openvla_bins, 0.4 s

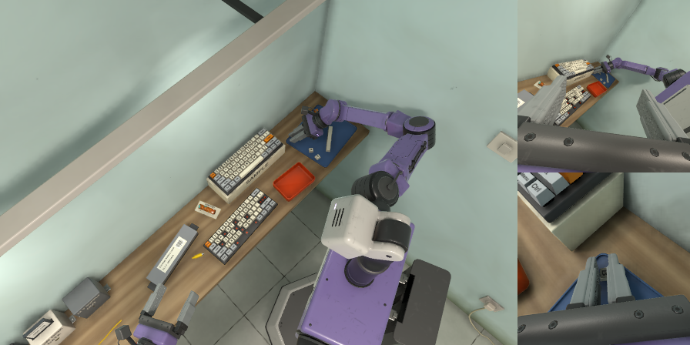R 138 -140 1574, -70 42 57, -17 -88 45, 15. L -201 297 966, 34 -77 53, 86 4 -50, 94. Base. Camera 1376, -3 -45 -89

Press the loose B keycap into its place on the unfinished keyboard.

128 123 118 128 128 128 30 128 128 128 128 128 128 255 128 128 128
